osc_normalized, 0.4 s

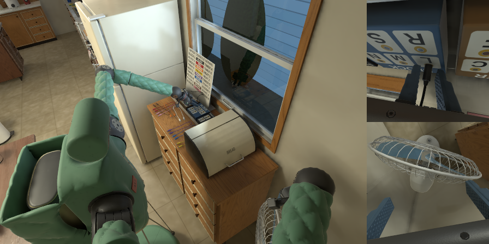R 622 -394 429, 0 0 -100, 0 100 0, 110. L 677 696 70, 72 -11 -69, 15 99 0, 23. Base. Camera 280 -584 1142, 15 72 -68, 95 -29 -9

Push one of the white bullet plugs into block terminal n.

[0.004, 0.003, -0.001, 0.000, 0.000, 0.000, -1.00, -0.061, 0.011, 0.076, 0.004, -0.006, 0.006, 0.63, 0.000, 0.000, 0.000]
